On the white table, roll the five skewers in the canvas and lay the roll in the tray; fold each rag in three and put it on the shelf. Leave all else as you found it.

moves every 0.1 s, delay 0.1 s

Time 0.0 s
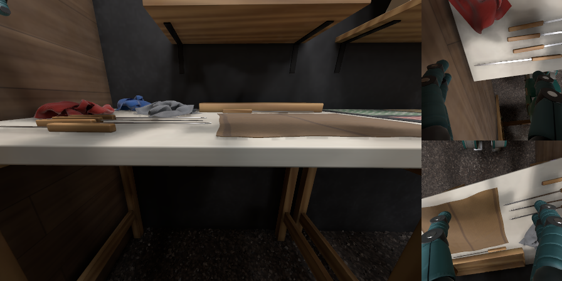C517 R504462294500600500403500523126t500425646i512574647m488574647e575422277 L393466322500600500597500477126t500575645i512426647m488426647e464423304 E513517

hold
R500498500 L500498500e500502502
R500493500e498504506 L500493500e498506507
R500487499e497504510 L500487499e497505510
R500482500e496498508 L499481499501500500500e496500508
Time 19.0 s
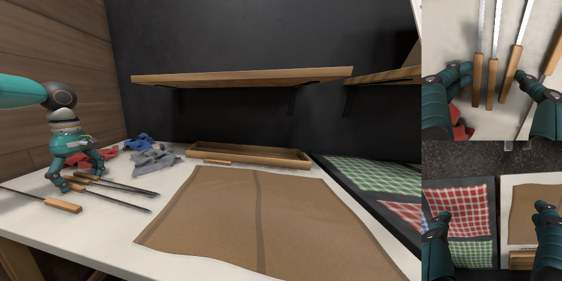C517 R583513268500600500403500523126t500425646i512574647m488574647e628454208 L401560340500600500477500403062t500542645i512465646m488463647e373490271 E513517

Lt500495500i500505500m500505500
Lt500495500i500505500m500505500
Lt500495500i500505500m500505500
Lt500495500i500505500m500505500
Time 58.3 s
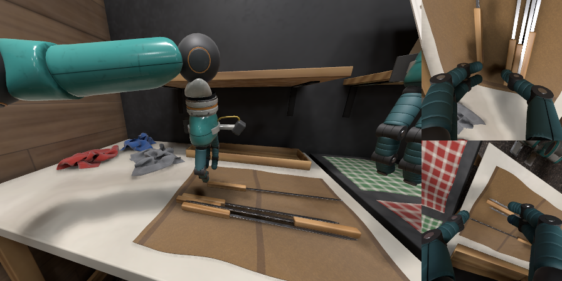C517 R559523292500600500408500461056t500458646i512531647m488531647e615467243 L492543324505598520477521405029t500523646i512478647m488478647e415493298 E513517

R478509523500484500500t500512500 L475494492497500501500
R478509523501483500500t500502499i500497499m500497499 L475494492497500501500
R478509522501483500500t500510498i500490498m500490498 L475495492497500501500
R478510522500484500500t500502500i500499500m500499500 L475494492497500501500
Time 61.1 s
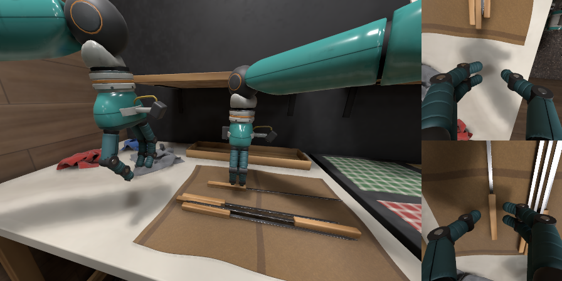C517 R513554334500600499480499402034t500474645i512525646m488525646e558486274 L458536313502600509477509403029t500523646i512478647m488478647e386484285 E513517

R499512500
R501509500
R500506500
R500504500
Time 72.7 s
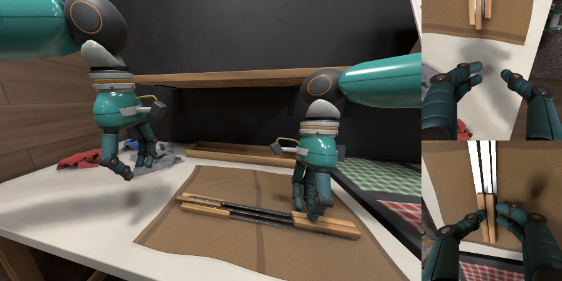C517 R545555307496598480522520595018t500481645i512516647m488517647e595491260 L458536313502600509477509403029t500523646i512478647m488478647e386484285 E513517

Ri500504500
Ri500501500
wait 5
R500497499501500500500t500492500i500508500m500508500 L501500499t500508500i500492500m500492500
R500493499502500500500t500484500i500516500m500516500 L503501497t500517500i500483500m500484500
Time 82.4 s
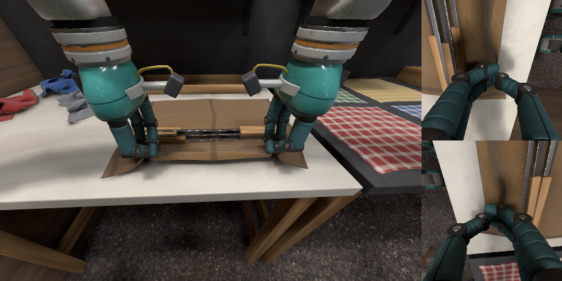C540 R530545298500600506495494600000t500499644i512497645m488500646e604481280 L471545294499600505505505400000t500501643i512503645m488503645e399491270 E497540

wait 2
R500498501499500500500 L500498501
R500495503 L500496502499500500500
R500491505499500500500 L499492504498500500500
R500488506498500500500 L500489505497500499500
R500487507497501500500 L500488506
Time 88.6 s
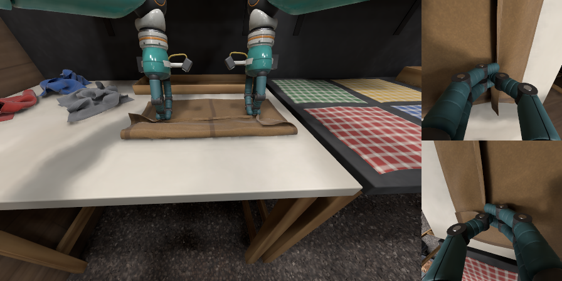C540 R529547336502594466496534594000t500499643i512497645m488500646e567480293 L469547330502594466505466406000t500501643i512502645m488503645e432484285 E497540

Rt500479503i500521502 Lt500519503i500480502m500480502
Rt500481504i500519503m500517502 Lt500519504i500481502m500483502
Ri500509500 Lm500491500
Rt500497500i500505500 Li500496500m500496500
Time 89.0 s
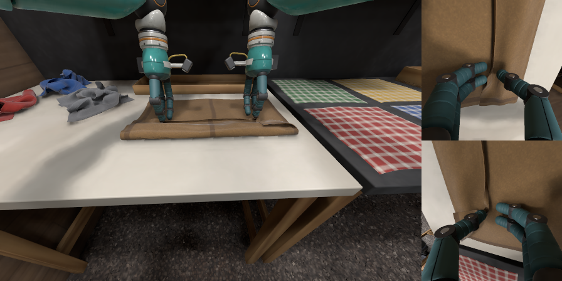C540 R529547336502594466496534594023t500479646i512519647m488519646e567480293 L469547330502594466505466406023t500521645i512480647m488481646e432484285 E497540

hold
hold
hold
L500501501
hold
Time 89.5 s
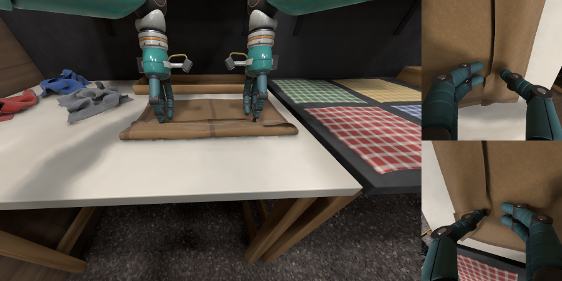C540 R529547336502594466496534594026t500478646i512521646m488521647e567480293 L469547330502594466505466406026t500522646i512479647m488479646e432484285 E497540

R500501501 L500501500
hold
R500501500 L500502500
R500501500
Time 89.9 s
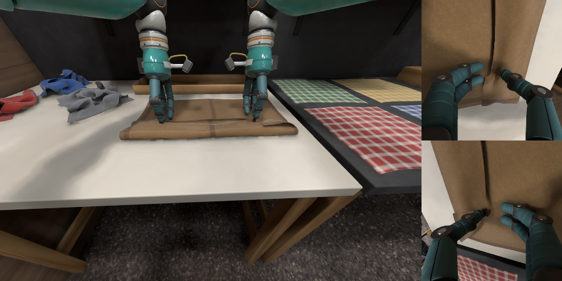C540 R529547336502594466496534594026t500478646i512521646m488521647e567480293 L469547330502594466505466406026t500522646i512479647m488479646e433484285 E497540

hold
R500501500 L500502500
Li500499500
hold
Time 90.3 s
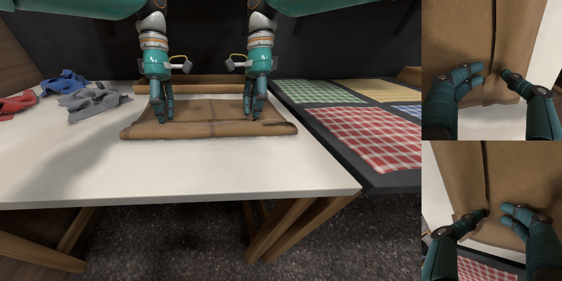C540 R529548336502594466496534594026t500478646i512521646m488521647e567480293 L469547330502594466505466406026t500523646i512480646m488480646e433484285 E497540

hold
R500498501t500492500i500508500m500508500 L500500501t500508500i500490501m500491501
R500496501t500484500i500519500m500519500 L500497501t500519499i500479500m500480500
R500492502t500477500i500525500m500525500 L500493501t500530499i500467499m500468499
R500489502t500480500i500520500m500520500 L499490502t500522499i500466497m500466497
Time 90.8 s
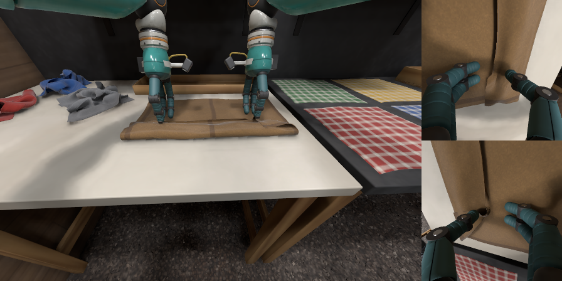C540 R529545337502594466496534594063t500460646i512540647m488540647e567480293 L469545330502594466504466406070t500545645i512458647m488458647e433483285 E497540

R500488502 L499489502t500510500i500472496m500473496
R500488501 L500489501i500491499m500493499
R500489498503500500500 L501490499503500500500i500506502m500506502
R500489495507500500500e526491498 L500491495507500500500i500512503m500511503
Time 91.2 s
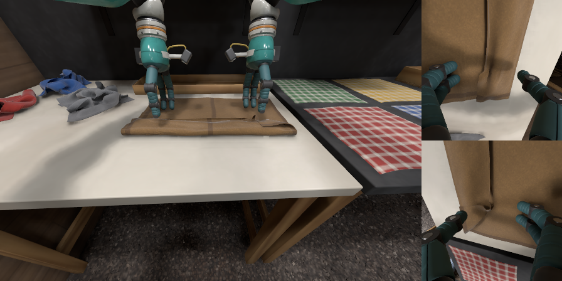C540 R529542336502594467496533594079t500452646i512547647m488547647e569478293 L469542331502595467505467406089t500549645i512443645m488444645e430481285 E497540

R500487490512500501500 L500492489511500500500t500499500e465498493
R499489484515500501500 L500494484514500501500e463499490
R501500479514500500500 L500498482515500501500e465503488
R502499483514500501500 L500497485515500500500
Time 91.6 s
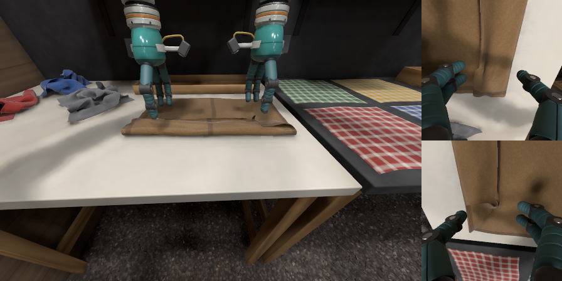C540 R529538331501599487495513599079t500452646i512548647m488548647e586475290 L469539326500599488505488401080t500549645i512452647m488452647e415481281 E497540

R502497484515500501500 L500495486515500500500
R501497481515500501500 L501496484514500501500
R501496481515500500500 L501496483515500501500
R501496482515500500500 L500496484515500500500
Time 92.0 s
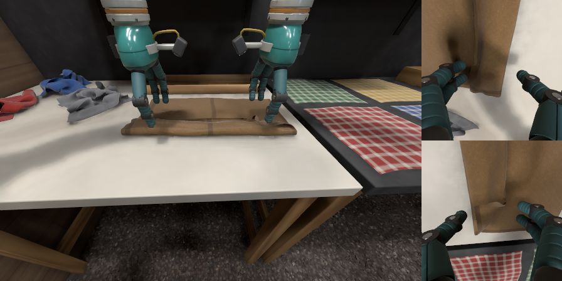C540 R530537324500599511495489599079t500452646i512548647m488548647e598473285 L469537319499599511505511401080t500549645i512452647m488452647e404482276 E497540

R501497483515500501500 L500496485514500500500
R501497484514500501500 L501496485514500501500
R500498487511500500500 L501497488511501501500
R500499491507499500500 L500498492507501500500
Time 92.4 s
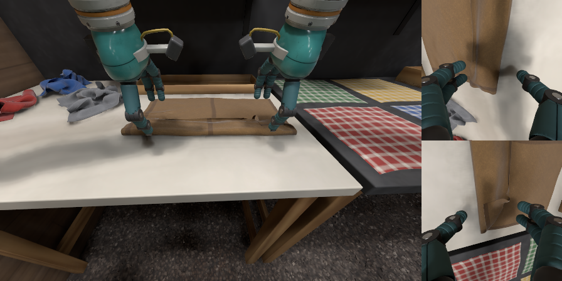C540 R530535317499595532496468595079t500451646i512548647m488548647e604473282 L469535314498595531505531405080t500549645i512452647m488452647e399483272 E497540

R500499496503499500500 L499500497503500500500
hold
L501500500500500500500
hold
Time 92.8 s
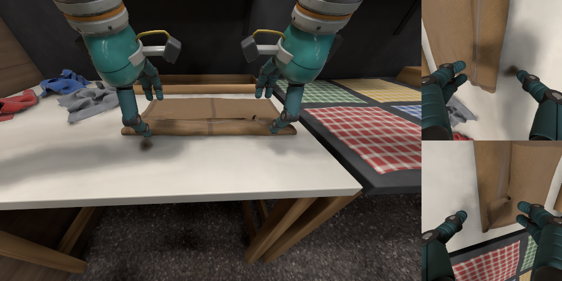C540 R530535317498594534495466594079t500451646i512548647m488548647e605473281 L469535313498594534505534406080t500549645i512452647m488452647e398483272 E497540

hold
R502501503
R504503506
R506506510
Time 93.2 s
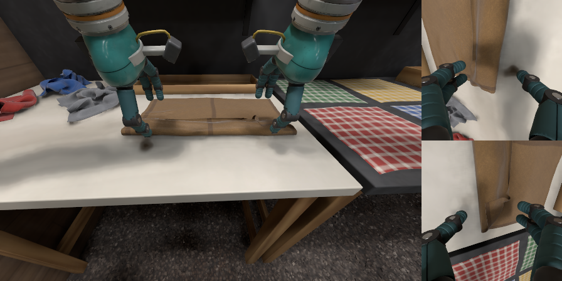C540 R531536318498594534495466594079t500451646i512548647m488548647e605473281 L469535313498594534505534406080t500549645i512452647m488452647e398483272 E497540

R508508514
R509508515
R508506515
R506503514
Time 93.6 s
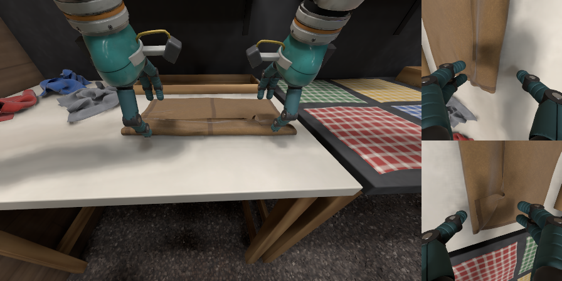C540 R534539324499594534495466594079t500451646i512548647m488548647e606475280 L469535313498594534505534406080t500549645i512452647m488452647e398483272 E497540

R503501512
R502500511
R501500511
R501500511
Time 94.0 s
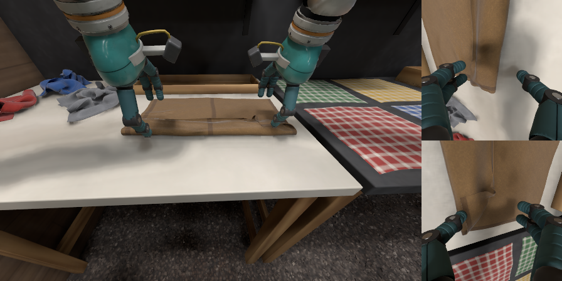C540 R536539329499594534495466594079t500451646i512548647m488548647e605475281 L469535313498594534505534406080t500549645i512452647m488452647e398483272 E497540

R502500511
R502500511e498496502
R502500511
R502500511
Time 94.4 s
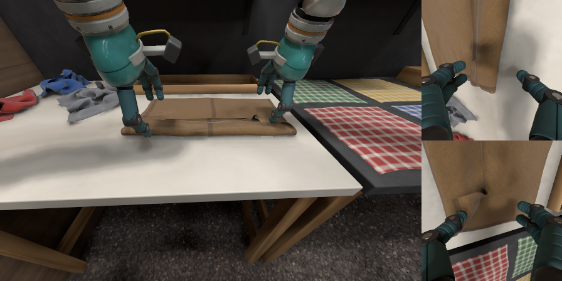C540 R536539334499594534495466594079t500451646i512548647m488548647e604474282 L469535313498594534505534406080t500549645i512452647m488452647e398483272 E497540

R502500510
R503500510
R503501511
R503501511
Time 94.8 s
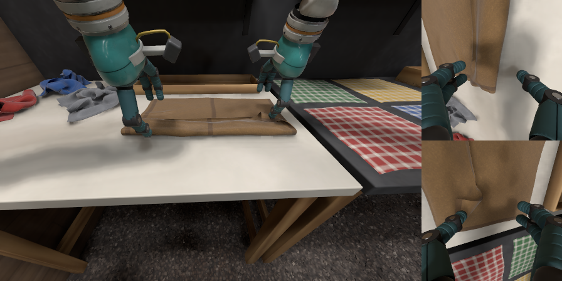C540 R538540340499594534495466594079t500451646i512548647m488548647e603474282 L469535313498594534505534406080t500549645i512452647m488452647e398483272 E497540

R503501510
R504501510
R504502510
R504502510
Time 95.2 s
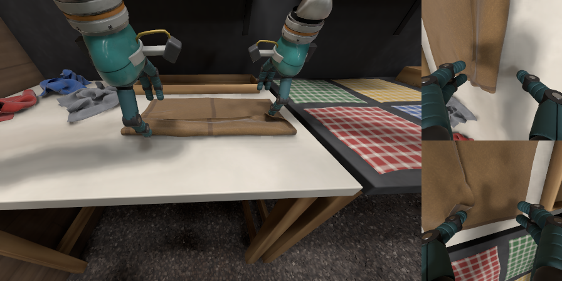C540 R539540344498594534495466594079t500451646i512548647m488548647e602474283 L469535313498594534505534406080t500549645i512452647m488452647e398483272 E497540

R504501510
R504501511
R504502511
R504502510
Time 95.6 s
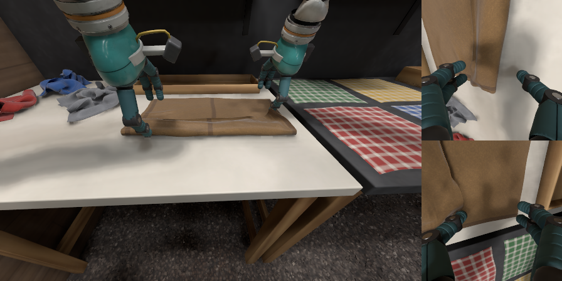C540 R541541349499594534495466594079t500451646i512548647m488548647e601475283 L469535313498594534505534406080t500549645i512452647m488452647e398483272 E497540

R503502509
R503501507
R502500505
hold
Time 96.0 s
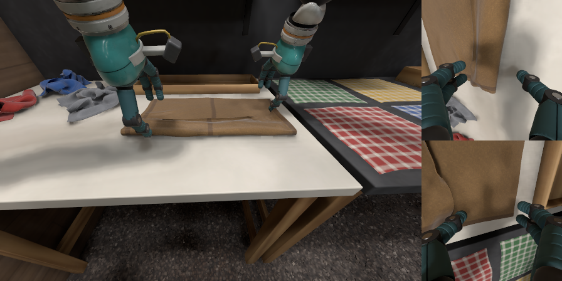C540 R542541351499594534495466594079t500451646i512548647m488548647e600475284 L469535313498594534505534406080t500549645i512452647m488452647e398483272 E497540

hold
hold
R498497496499500500500t500503500i500498500m500498500 L500501502498500500500i500501500m500501500
R496492492498500500500t500512499i500492500m500492500 L500501505496500500500t500492501i500507500m500508500
R492486486496501500500t500503500i500498500m500498500 L500501508493500499500t500499501i500502500m500502500
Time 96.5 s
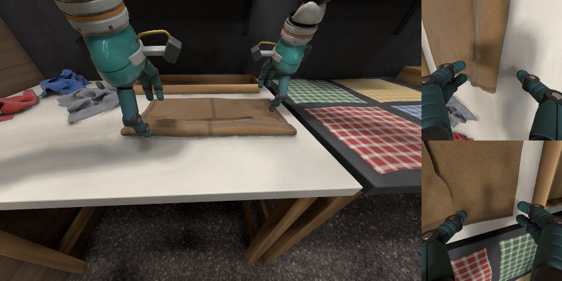C540 R541540350499594533495467594073t500455646i512546647m488545647e600474284 L469535314498595531505531405077t500547645i512453647m488454647e399483272 E497540

R489483479493501500500t500513499i500490500m500490500 L500503510490500499500t500490500i500509500m500509500
R488488475492500500500t500497500i500501500m500501500e498490502 L500504510490500500500t500503500i500498500m500497500
R489497473492500500500i500501500m500501500 L500504509492500500500
R489504471491500500500t500493500 L501504508493500500500
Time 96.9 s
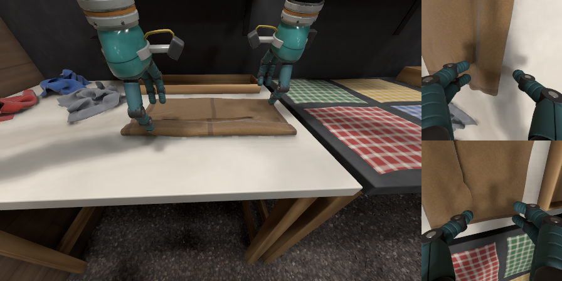C540 R536535339499597523495477597066t500459645i512542647m488542647e600471284 L469537318499598518505518402073t500545646i512456647m488456647e402482275 E497540

R489508470491500499500 L501504507494500499500
R489508470491500499500 L500504506494500499500
R490508471491500500500 L499505506494500500500
R492506478493500500500 L500504505496500500500
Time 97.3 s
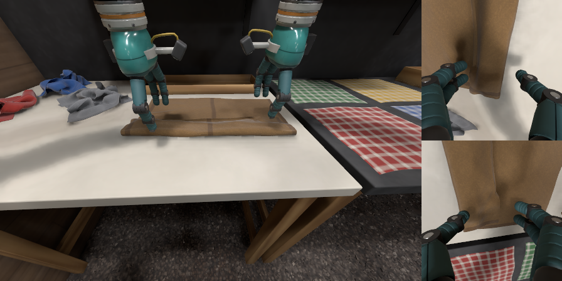C540 R532538327500599511495489599071t500455645i512543647m488543647e598474285 L469539320500600509505509401077t500547646i512454647m488454647e406483276 E497540

R495504486496500500500 L501502503497500500500
R498502493498500500500 L500501502
R499501498
L500500500
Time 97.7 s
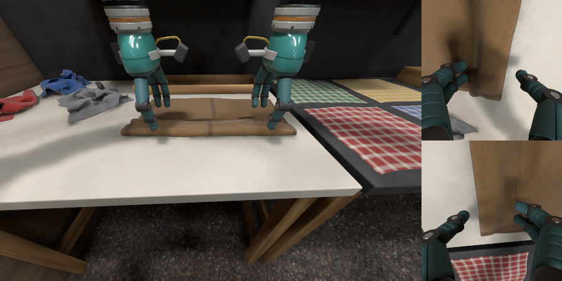C540 R531540321500600506495494600071t500455645i512543647m488543647e598474285 L469540321500600505505505400077t500547646i512454647m488454647e407483277 E497540

hold
R500500500
R500500499 L500500498 B501500500
R500500496 L499500496 B503500500
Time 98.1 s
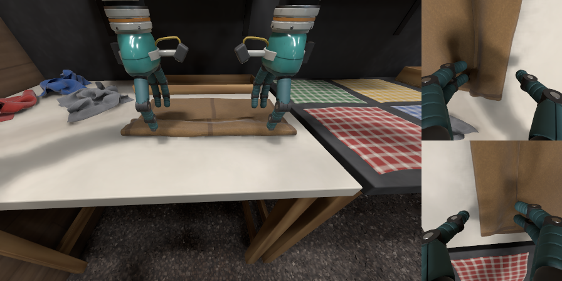C540 R530540321500600506495494600071t500455645i512543647m488543647e598475285 L470540321500600505505505400077t500547646i512454647m488454647e407483277 E497540

R500500494 L499500495 B506499500
R499500493 L499501493 B508499499
R499501492 L499501491 B510499499
R498501489 L499500489e494498498 B511498500
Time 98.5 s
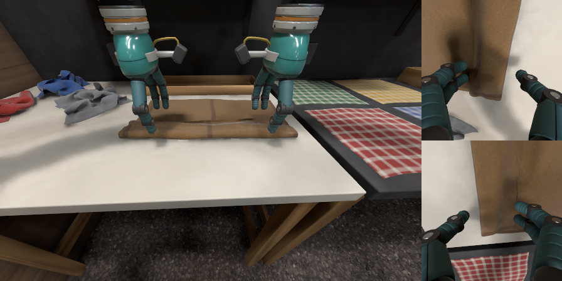C540 R531538318500600506497494600071t500455645i512543647m488543647e599473283 L470538318500600505503505400077t500547646i512454647m488454647e405482277 E497540

R498500487 L499500487 B512498500
R499500487e503497499 L499500486 B514498499
R499500486 L498500486 B515498499
R498500486 L498500486 B515498499
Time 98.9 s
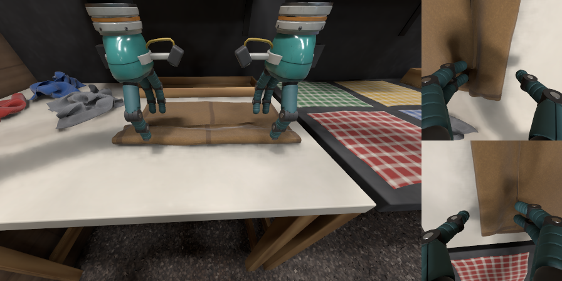C540 R529539312500600506496494600071t500455645i512543647m488543647e600473283 L468539312500600506504506400077t500547646i512454647m488454647e401483275 E497540

R498500485 L498500485 B515498499
R498500485 L498500485 B515498500
R498500485500499500500 L499500485 B514498500
R499500487 L499500487 B514498499
